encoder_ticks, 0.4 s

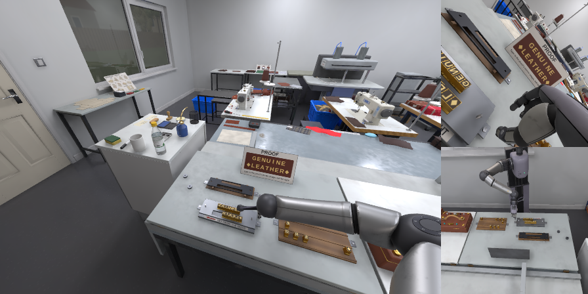R joints 104 50 55 112 -131 -63 96, 520 -166 84, -1 0 -100, 95 -32 -1, 20, tips 13 17 105, 13 62 105, 5 36 62, -8 34 55. Torso joints 810. Base. Camera 140 -2 671, 82 0 -57, 0 -100 0
3234,2618,2679,3326,555,1327,3144,20,13,17,105,13,62,105,5,36,62,-8,34,55,810,0,0,2048

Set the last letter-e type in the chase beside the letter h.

3295,2855,2597,3336,524,1450,2959,20,13,17,104,13,62,105,5,36,61,-8,34,55,810,0,0,2048
